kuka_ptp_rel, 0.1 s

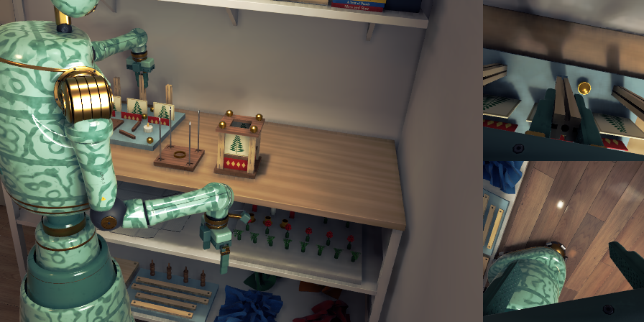R joints 6 -1 11 100 136 123 126, 370 -297 722, 0 0 -100, 0 -100 0, 110. L joints 46 60 -17 51 87 -106 54, 456 677 922, 10 10 -99, 73 -69 0, 22. Torso joints 347. Base. Camera -112 -1284 1625, 43 77 -47, 89 -46 6

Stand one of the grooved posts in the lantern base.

L: PTP_REL {A1 -0.19, A2 1.34, A3 0.59, A4 2.84, A5 2.74, A6 -2.92, A7 -0.71}
L: GRIP(0.0)
